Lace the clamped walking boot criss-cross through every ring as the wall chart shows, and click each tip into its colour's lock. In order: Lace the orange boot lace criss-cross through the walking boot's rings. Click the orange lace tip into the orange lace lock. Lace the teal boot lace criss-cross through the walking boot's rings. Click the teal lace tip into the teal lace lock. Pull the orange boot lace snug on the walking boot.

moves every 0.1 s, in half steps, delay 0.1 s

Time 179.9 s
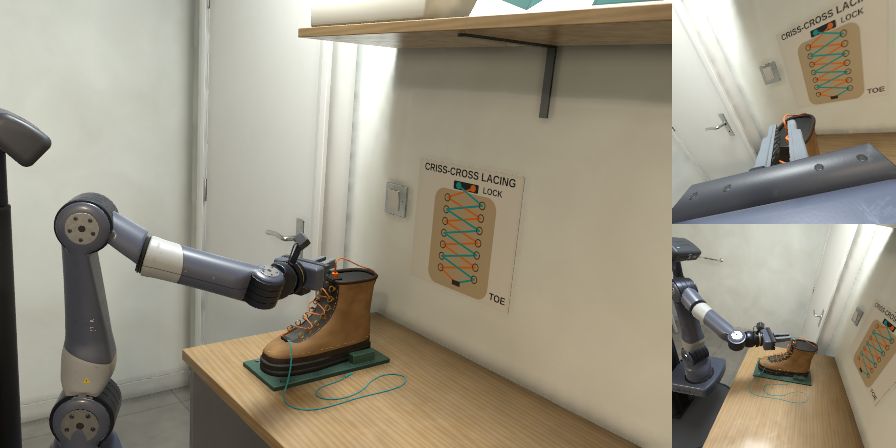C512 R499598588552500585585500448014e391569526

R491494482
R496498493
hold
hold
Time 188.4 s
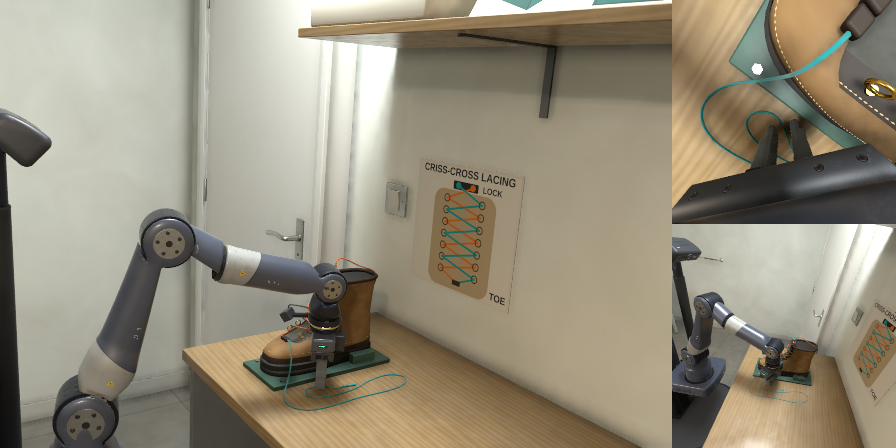C512 R500660567500600505500495600020e425577538

R548500507498494501500
R541500505498494501500
R523500502
hold
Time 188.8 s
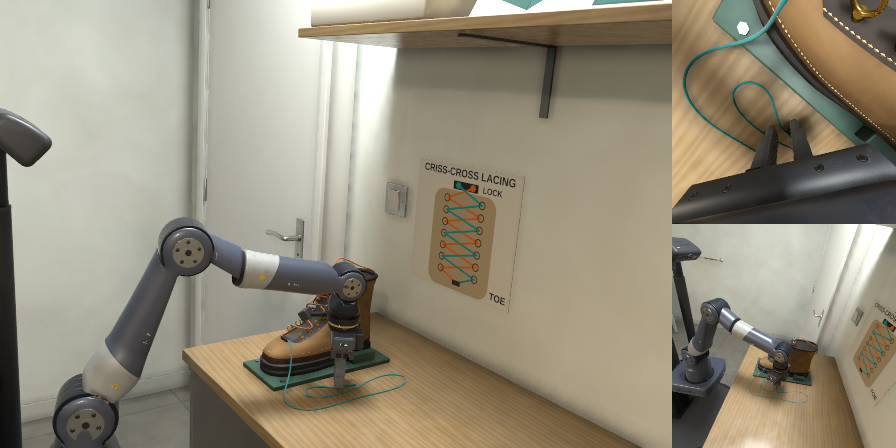C512 R511660568499600504495496600020e434582541

hold
R500498500
hold
hold
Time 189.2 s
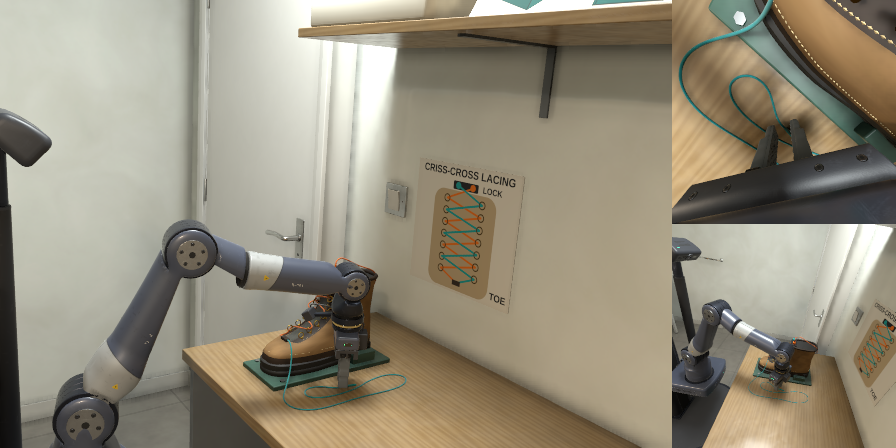C512 R512660568499600503495496600020e434582541

hold
R499506498500500500497
R500512500
R500514500
R500510500
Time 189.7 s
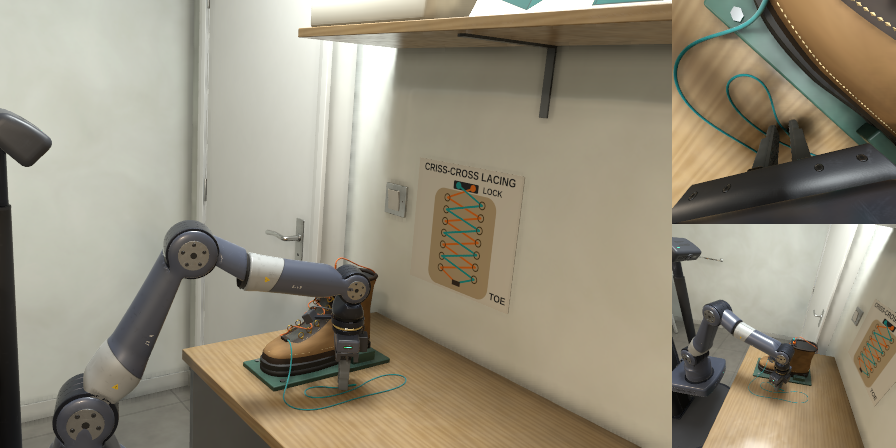C512 R512662568499600503495497600017e435582541

hold
R499506498500500500483
hold
hold
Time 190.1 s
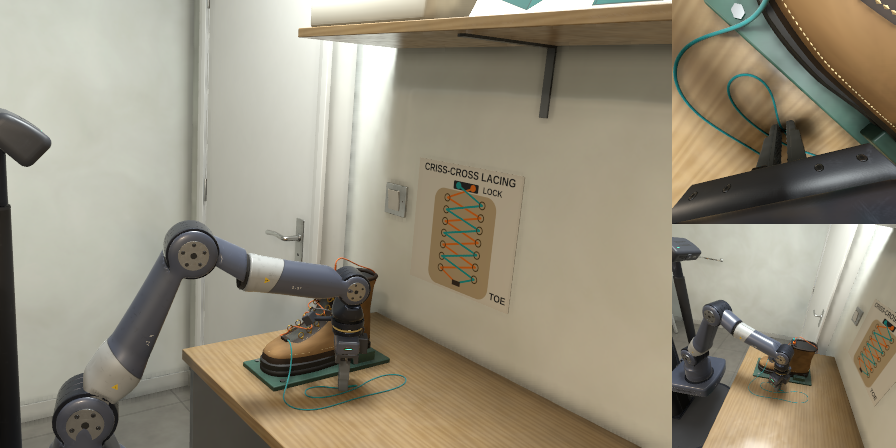C512 R512662567500600503496497600005e435582541

hold
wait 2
R498494499
R494478493
R489444482499504498500
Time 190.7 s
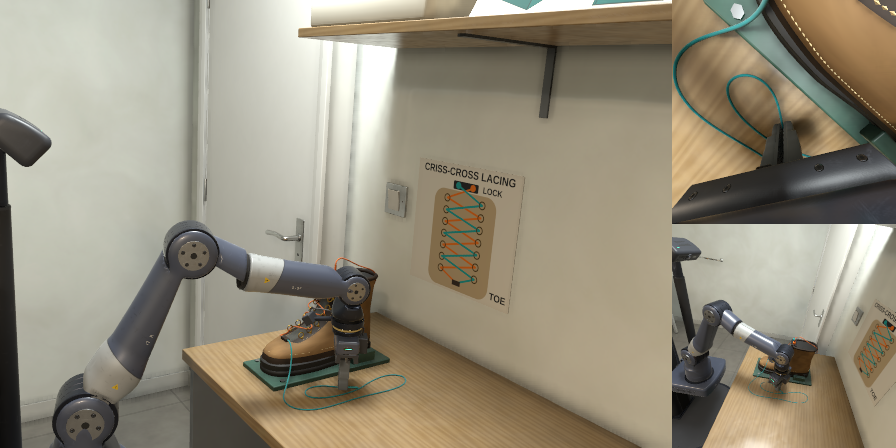C512 R512662568499600503495497600004e435582541

R483416476499506498500
R480400474499512498500
R480396474499516496500
R480392474501522496500
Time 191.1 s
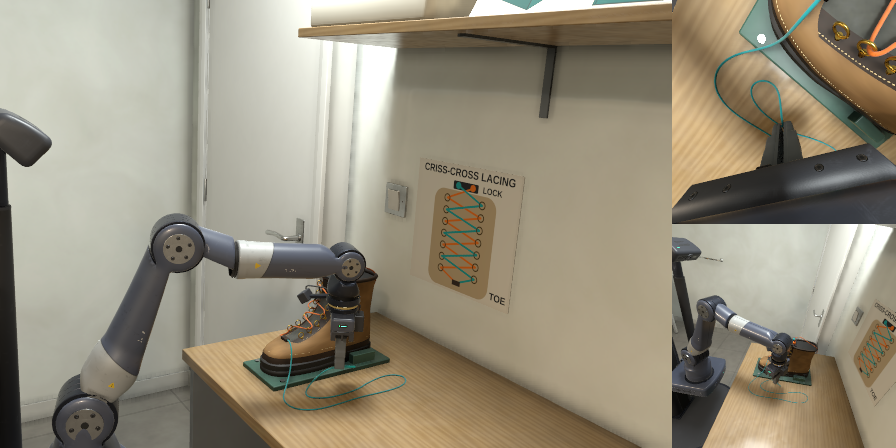C512 R509646563501600503501497600004e428578538

R479390477505526494500
R475390484507532494500
R471394492509536493500
R463398500511536495500
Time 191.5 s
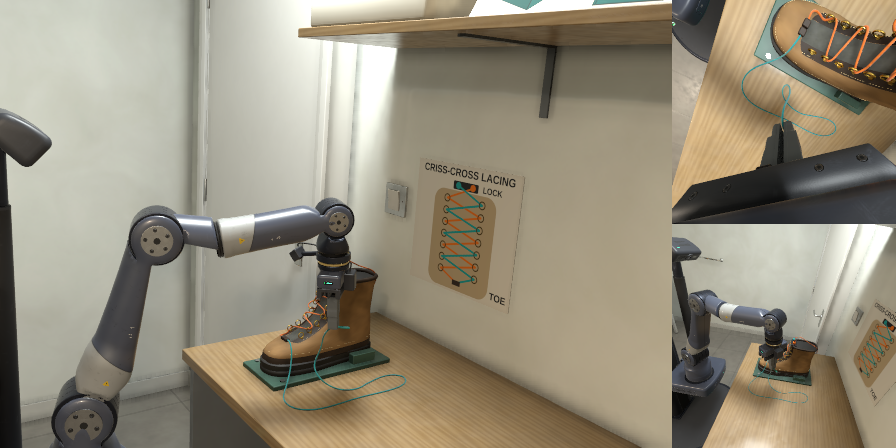C512 R504622559507600505521494598004e419574534

R455404509513536496500
R445418526520538503500
R437430541526538509500
R431448555534536515500
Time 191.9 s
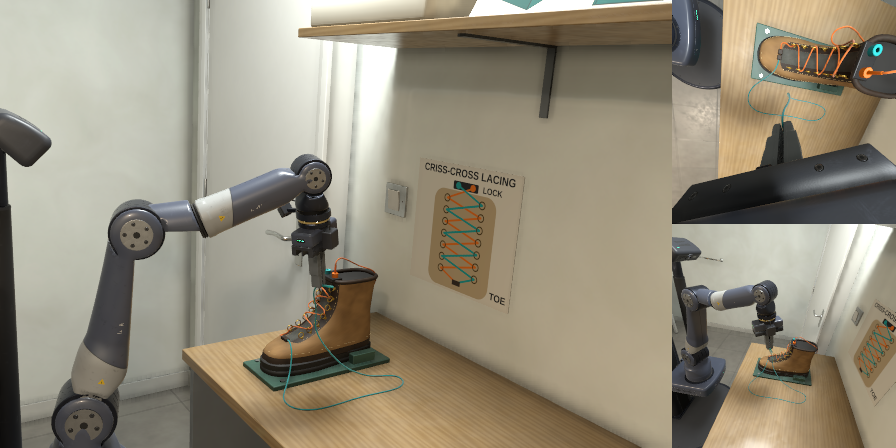C512 R492599563512598515551481584004e409571532

R430462562539532520500
R441478555535526519500
R458490541528518517500
R478496523517508510500
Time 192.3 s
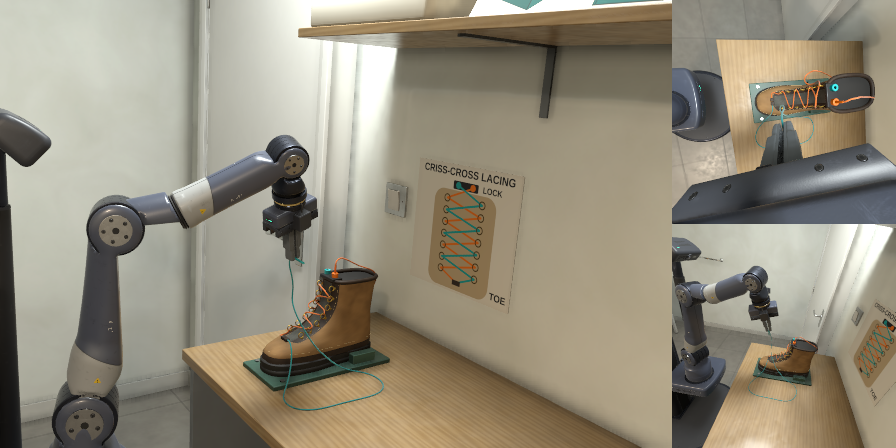C512 R480592574506593536569470566004e402570530

hold
hold
hold
hold
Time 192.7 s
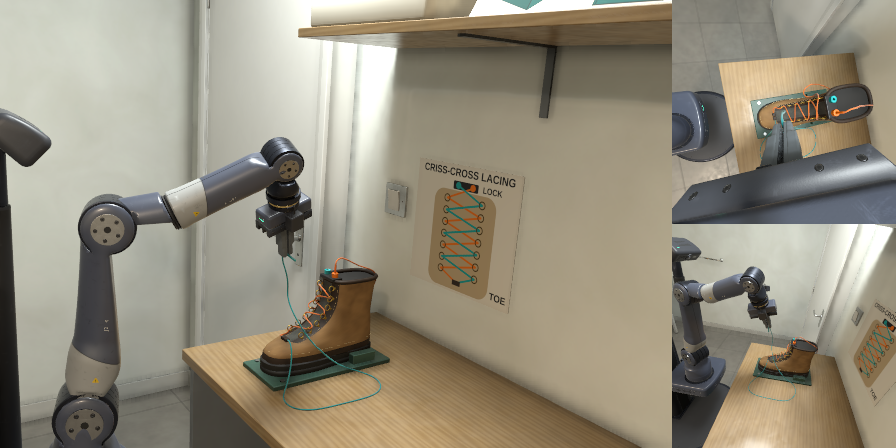C512 R477592577504590542573468561004e400570529

hold
R502500499
hold
hold
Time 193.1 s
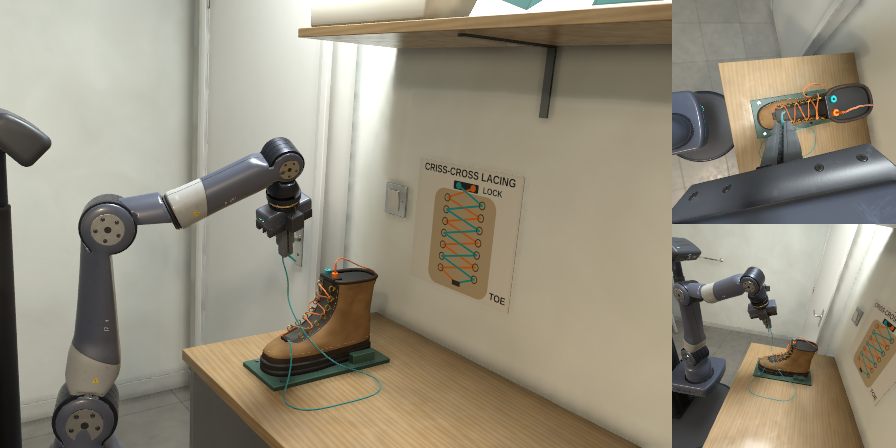C512 R477592577504590542573468561004e400570529

R500500500
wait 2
R499504498
R499512498e500512500
R499526498e500528500
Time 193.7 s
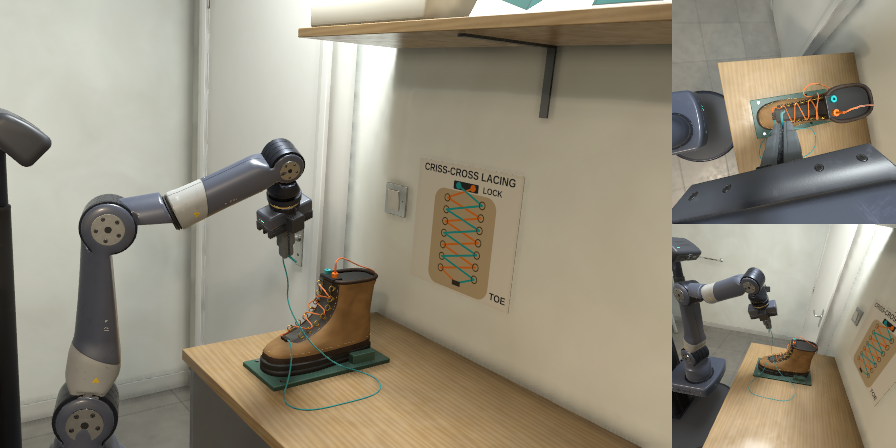C512 R477593577504590542572468561004e400570529

R500538500e500540500
R500548500e498542499
R499552498e496542499
R499544498e498542499
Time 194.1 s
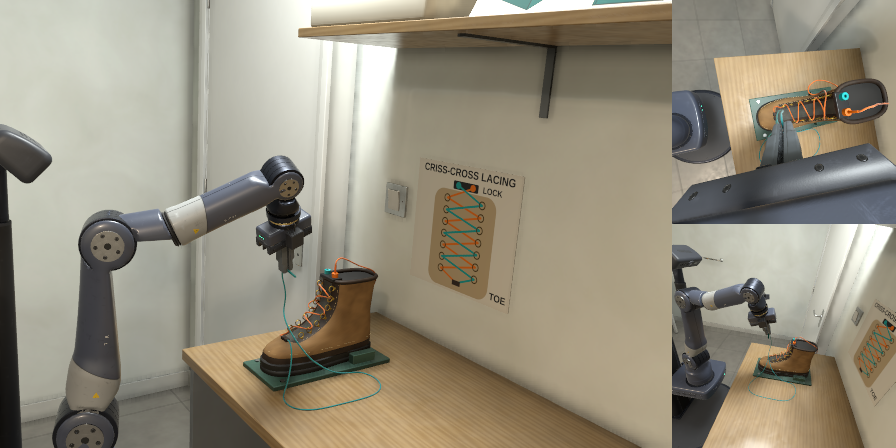C512 R477604577504590542572468561004e400579529

R499540498e500540500
R500538500e500540500
R500538500e500540500
R500538500e500540500
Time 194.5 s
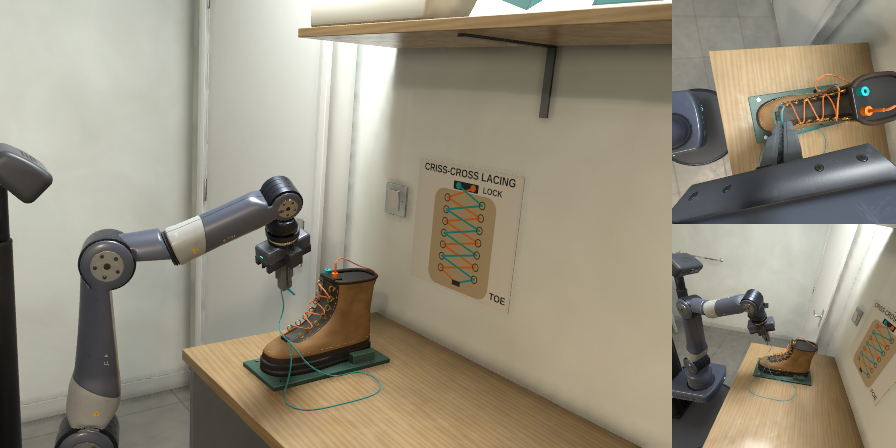C512 R477611577504590542572468561004e400586529

R499540498e500540500
R499538498e500540500
R499538498e500540500
R500536500e500540500
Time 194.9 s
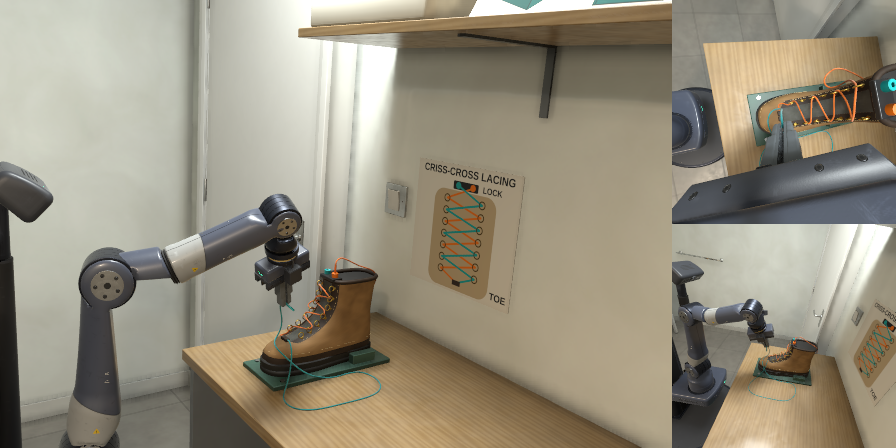C512 R477620577504590542572468561004e400595529

R500528500e504540501
R500514500e504528501
hold
hold
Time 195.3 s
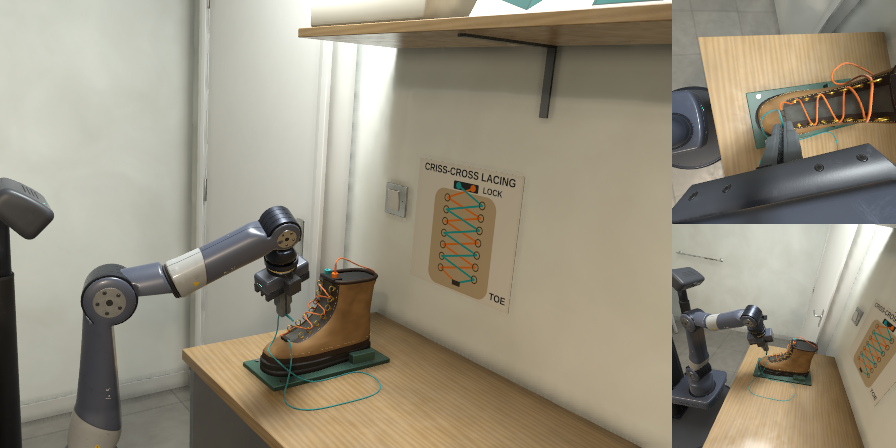C512 R477625577504590542572468561004e400603529

R499500498
hold
hold
R493506510
R479516527
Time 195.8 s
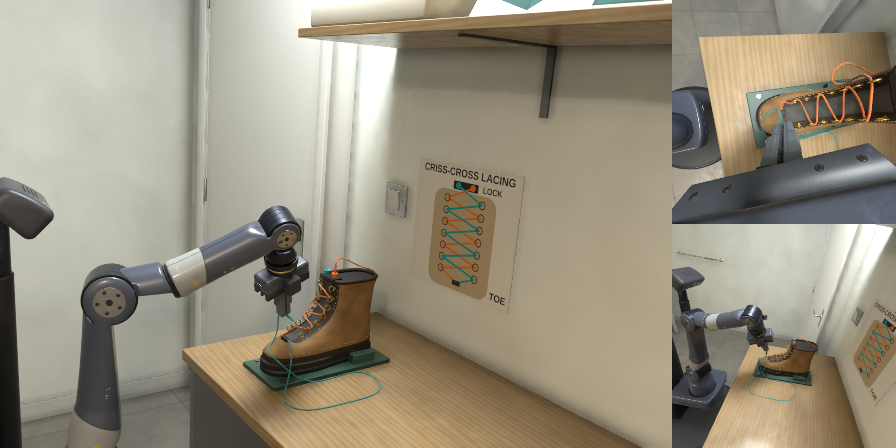C512 R477626578504590542572468561004e400603529

R465526552
R455530573
R461528576
R480520562
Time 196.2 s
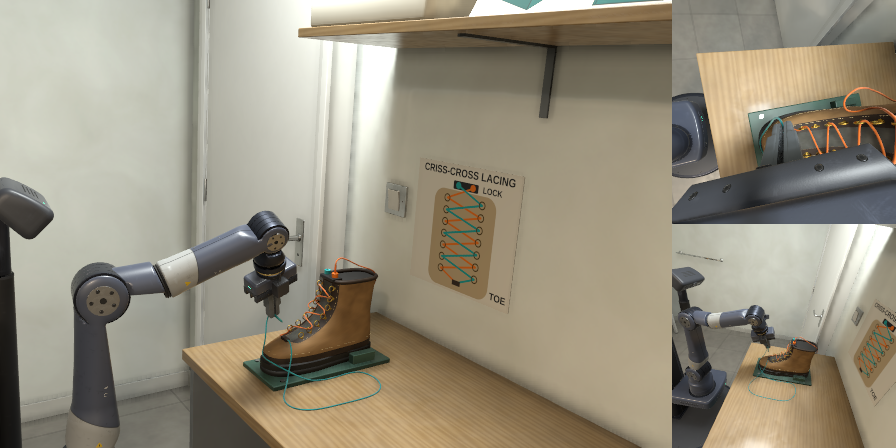C512 R469632592504591542572468561004e396602529

R505510538
R524500512
R535496486
R542496465
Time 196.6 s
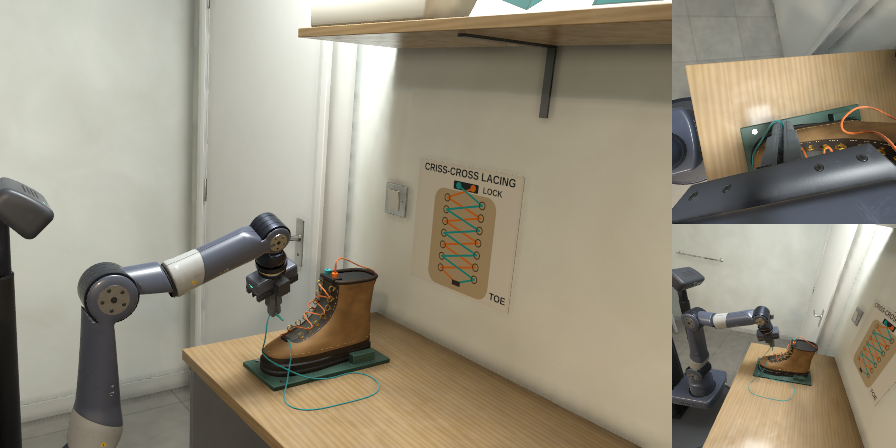C512 R472633597504591542572468561004e399603531

R540500459
R533506461
R521510473
R511512488
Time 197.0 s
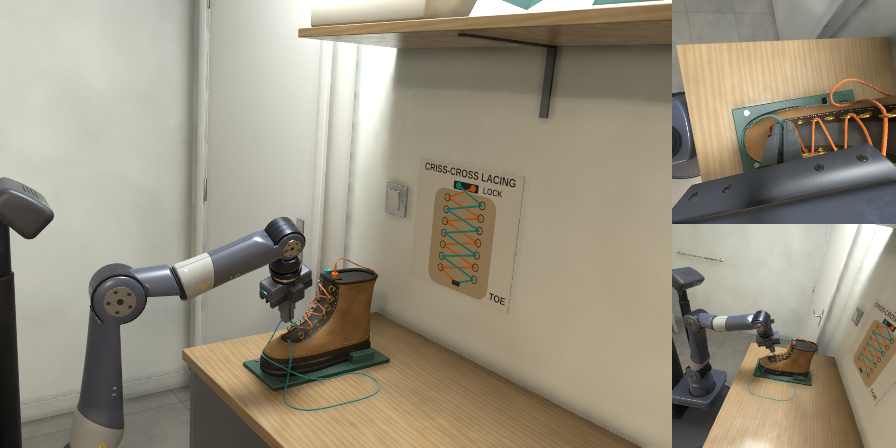C512 R480634588504590543572468561004e403603532

R504510499
hold
hold
hold
hold
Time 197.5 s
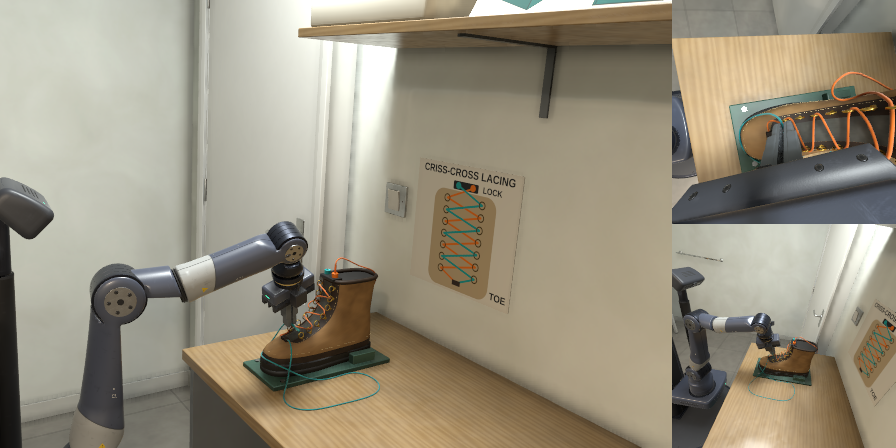C512 R480635588504590542572468561004e403603532

R501504498500504500500
R503510497499506498500
R507508494500502500500
R508504491502500501500
R508502491503498503500
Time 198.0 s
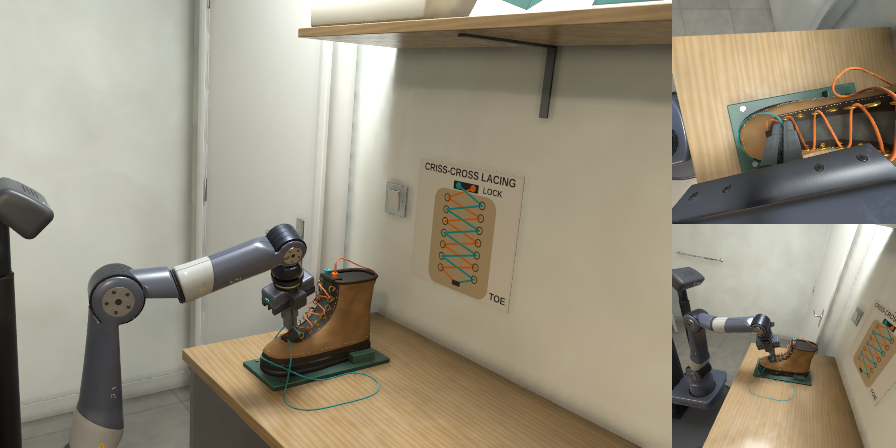C512 R481637587505590542574468560004e403603532

R506500492503498503500
R505500494
R501500498
hold
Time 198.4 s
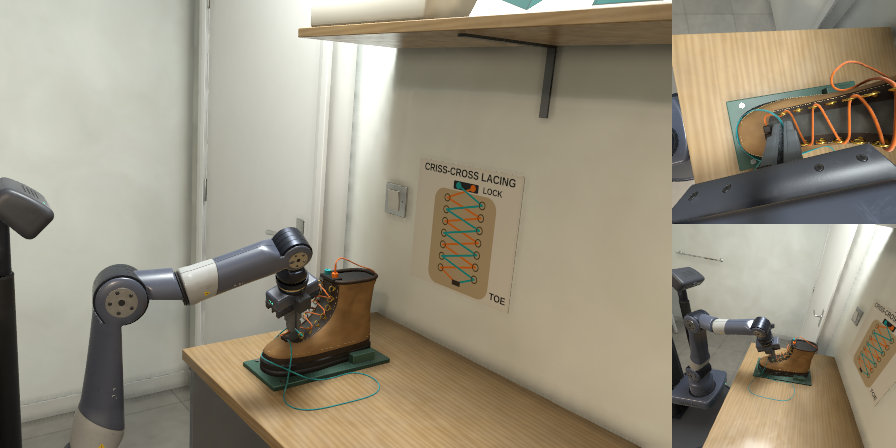C512 R483637586503590544574468560004e404603532

hold
hold
R505504496489508491500
R509510493480518483500
R507508496479520483500
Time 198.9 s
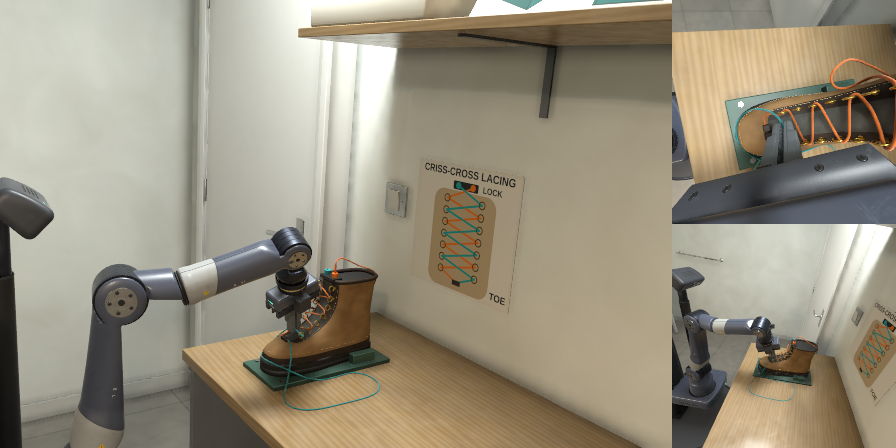C512 R484638586509592539575468558004e402603531

R507506496484516488500
R507502494491510492500
R504500493498506499510
hold
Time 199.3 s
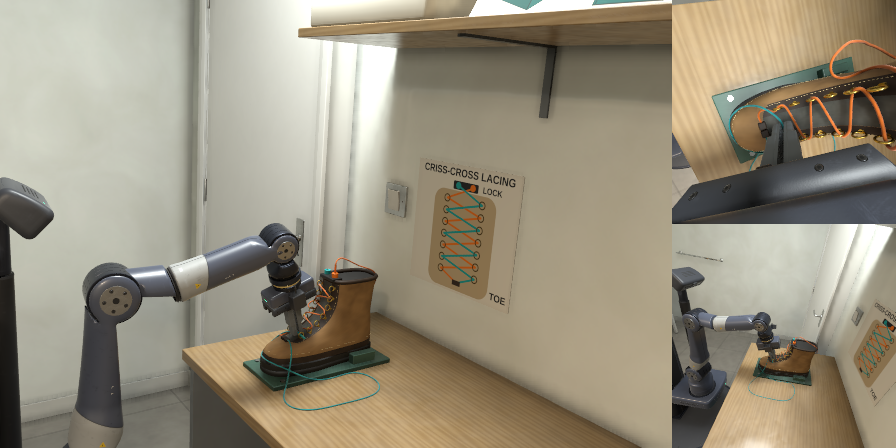C512 R485639585520594528578467553004e400603531

R500502500
hold
R500498500
R499492496
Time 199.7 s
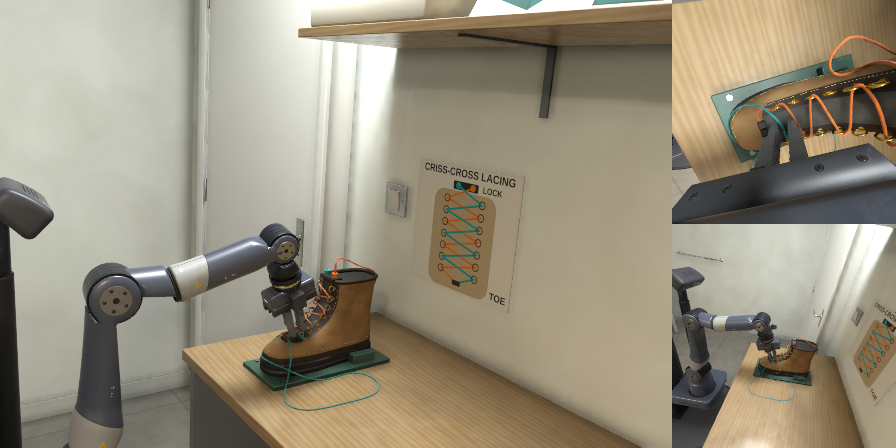C512 R485639584519594528579468553014e400603532

R498484494
R497478490
R500478485500500500506
R506484477502500501500
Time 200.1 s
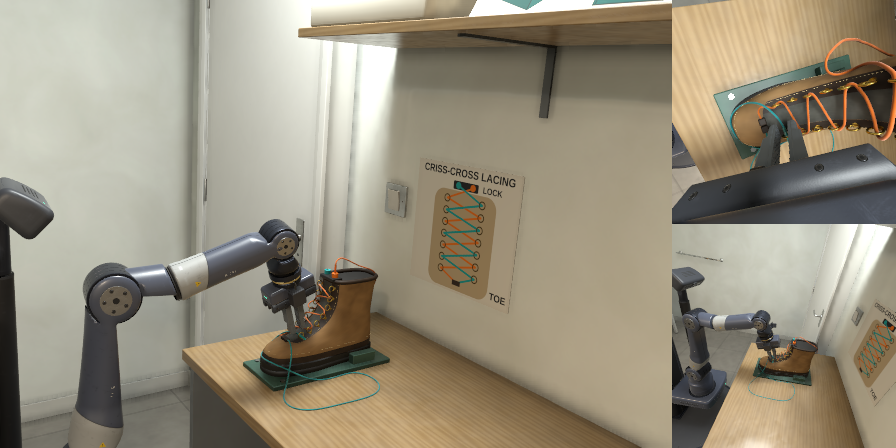C512 R485636583519594528579468553015e401603531

R511492472505498503500
R513500473505498503500
R512502478505498503500
R507502488
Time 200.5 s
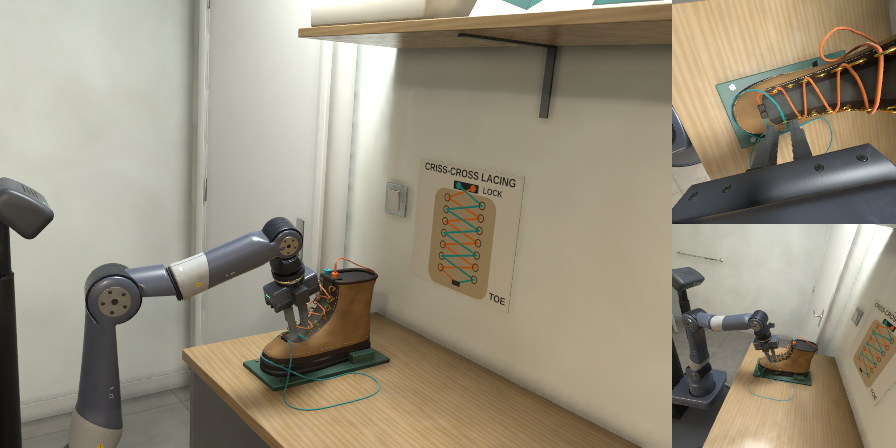C512 R487634578518593531579468552020e402603531

hold
hold
hold
hold
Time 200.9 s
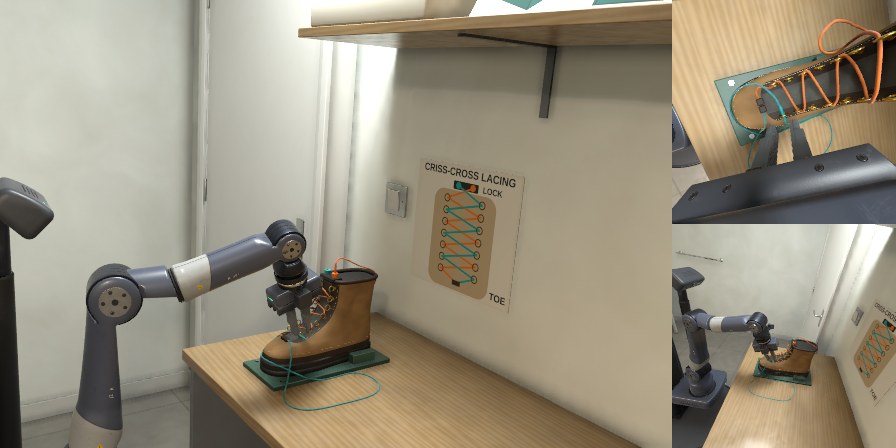C512 R488634577517593532579468553020e402603531

R504512499512496507495
R511524501523492514500
R513526502525492516500
R508526506524492512500
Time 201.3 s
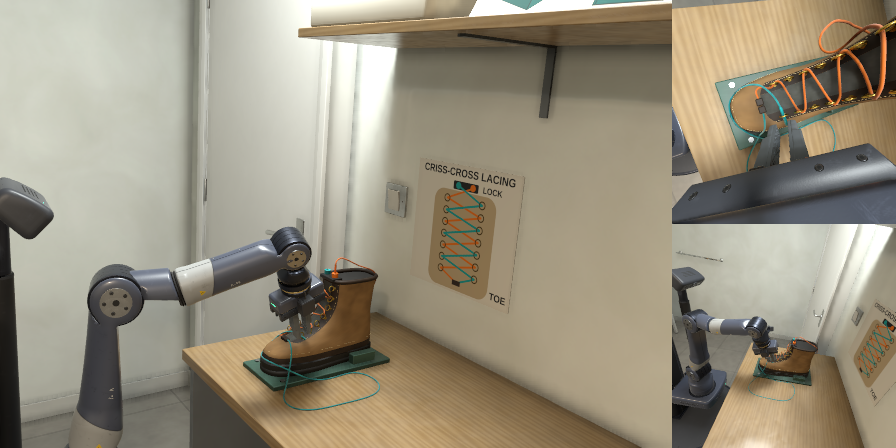C512 R489637577511591540579467552015e404603530

R505522509517494508500
R501516510510498505500
hold
hold
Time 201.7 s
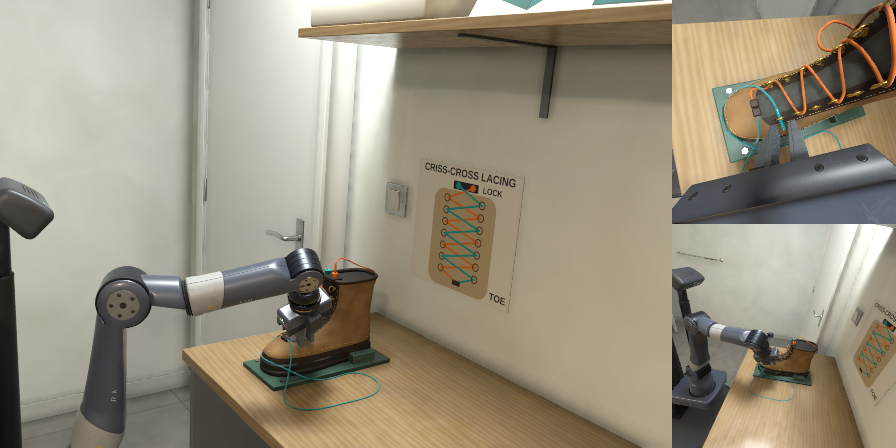C512 R490642579503585553579466551015e407604530

hold
R500500500500500500485
hold
hold
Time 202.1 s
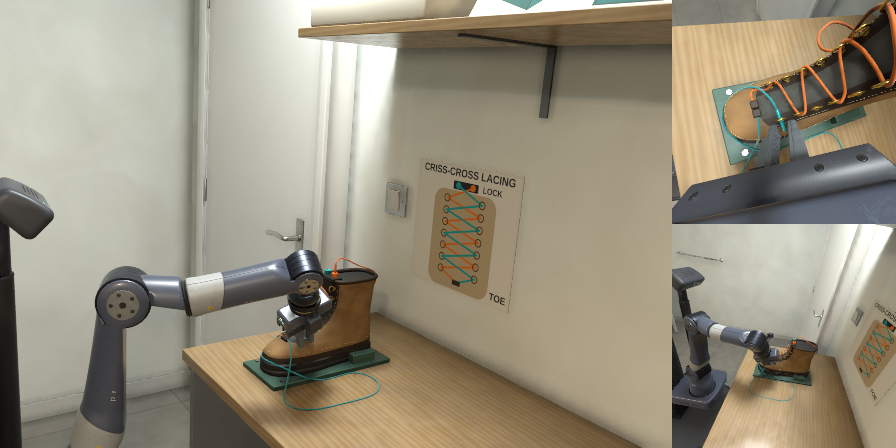C512 R490642579503585553579466551011e407604530

hold
hold
hold
hold
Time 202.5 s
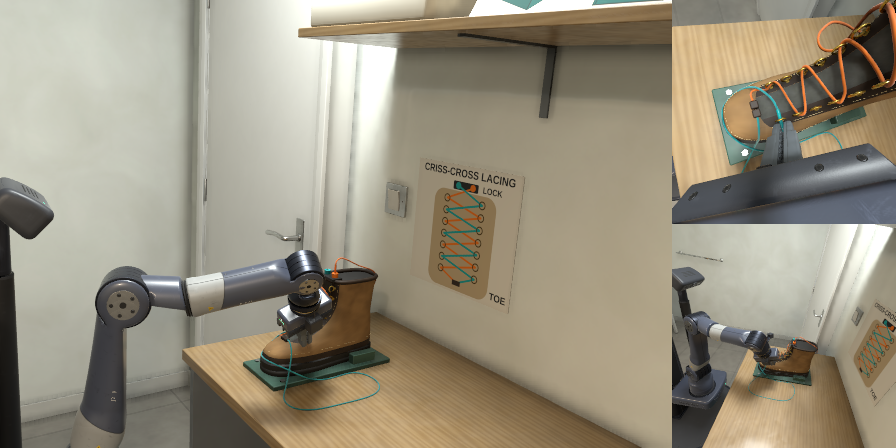C512 R490642579503585553579466551004e407604530

hold
R505502490496500499500
R513504480490500501500
R525514464476502503500
R537524448461504503500
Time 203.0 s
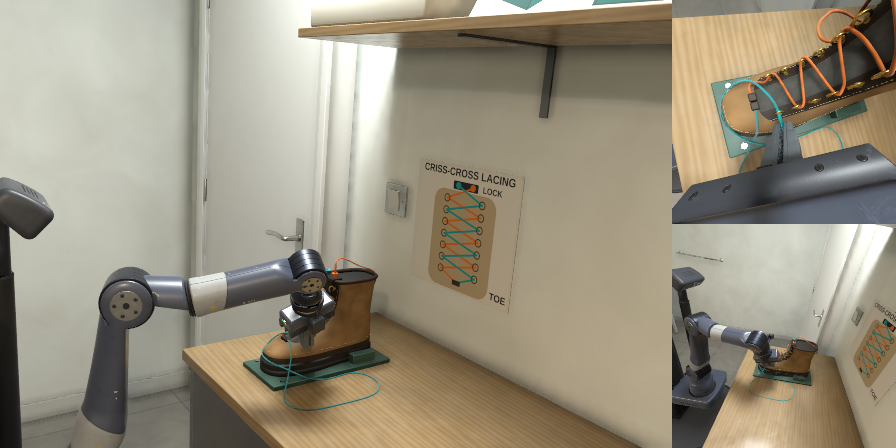C512 R493644575502590544580472553003e411605531

R540532443457504502500
R538536443457506502500
R533540449459506503500
R529544456465504502500
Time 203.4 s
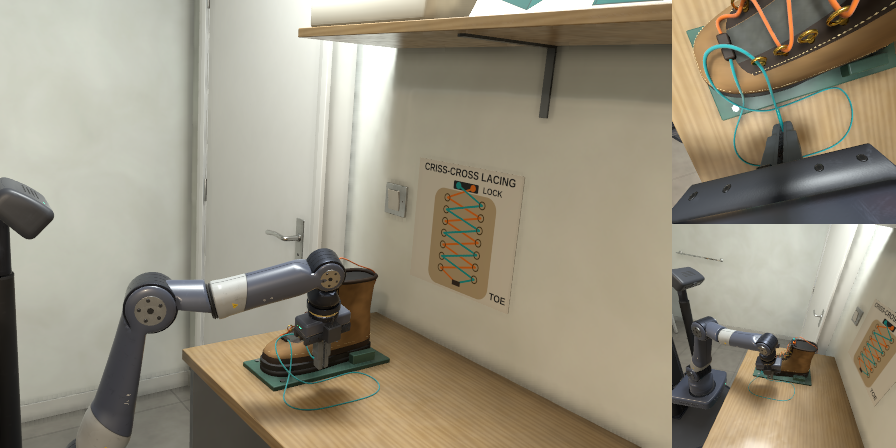C512 R500650564501598517582489556003e418607533

R522546467475502501500
R516544475484502501500
R510532483
R504518491498500499519
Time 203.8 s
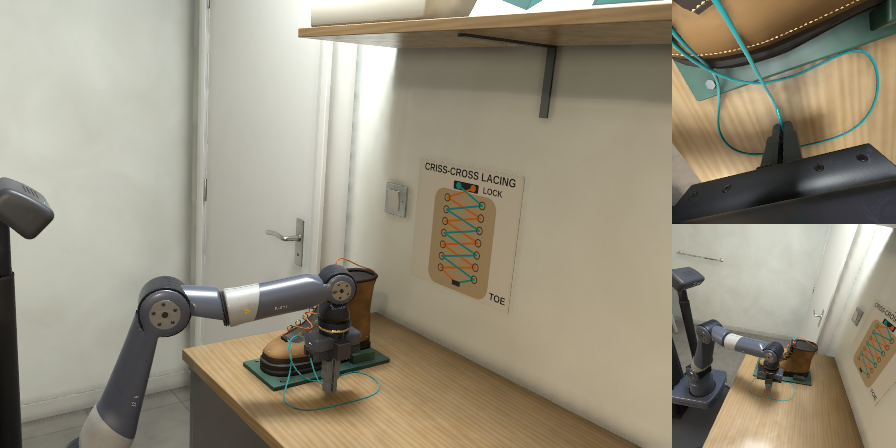C512 R505661557500600500583500555003e424609535

R501506496
hold
hold
hold
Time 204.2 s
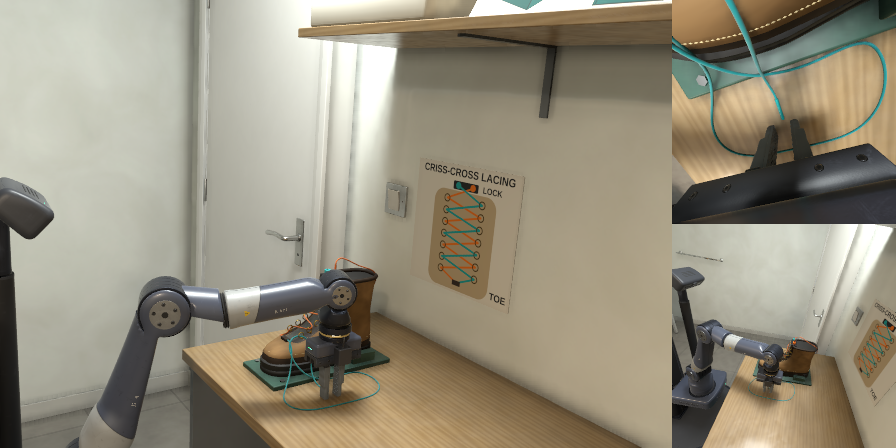C512 R505662556500600500583500555022e424609535

hold
R498498501
R492498509
R487498518
R481496526
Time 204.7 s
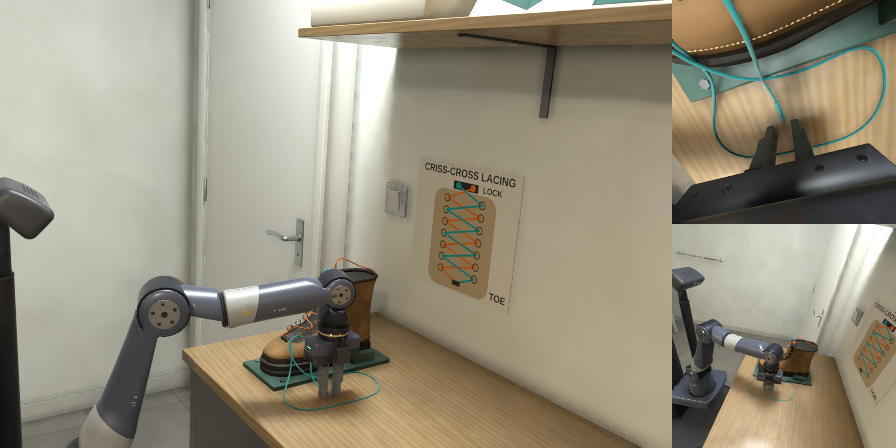C512 R504662558500600500583500555022e423609535

R477494529
R479494527
R483496521
R491498513
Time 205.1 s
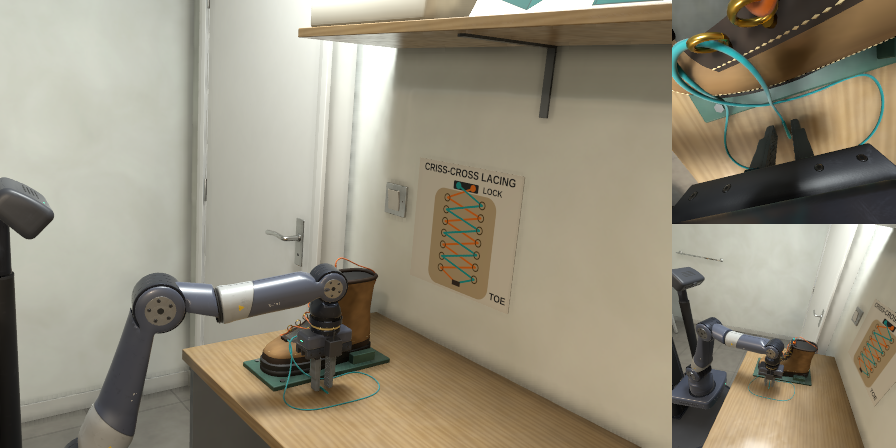C512 R500661564500600500583500556022e421608537

hold
hold
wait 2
R499506502500498500495
R497510505500496500500
